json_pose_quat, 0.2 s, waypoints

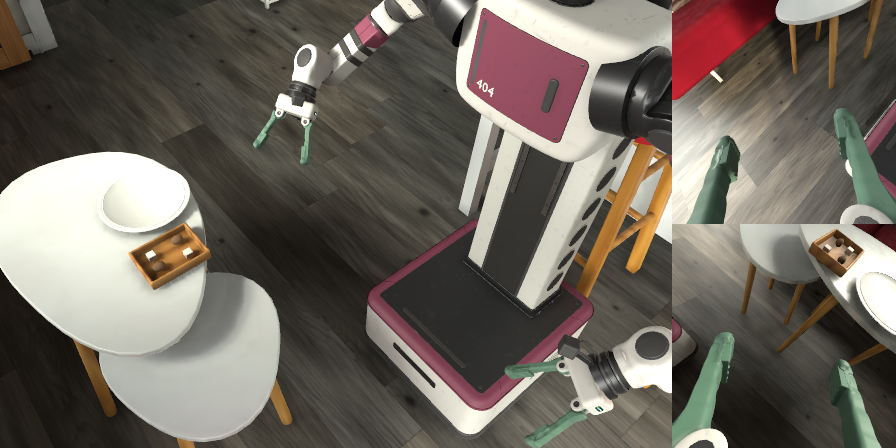R 238 -453 525, 68 32 -66, 48 -87 8, 100. L 283 269 525, 65 -43 -63, -58 -81 -5, 100. Camera 758 378 1392, -42 -51 -75, -78 63 1
{"right": {"position": [0.238, -0.453, 0.525], "rotation": [0.067, -0.878, -0.245, -0.407], "gripper": 0.100}, "left": {"position": [0.283, 0.269, 0.525], "rotation": [0.111, 0.856, -0.284, 0.417], "gripper": 0.100}}

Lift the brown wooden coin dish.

{"right": {"position": [0.238, -0.453, 0.506]}, "left": {"position": [0.284, 0.270, 0.506]}}
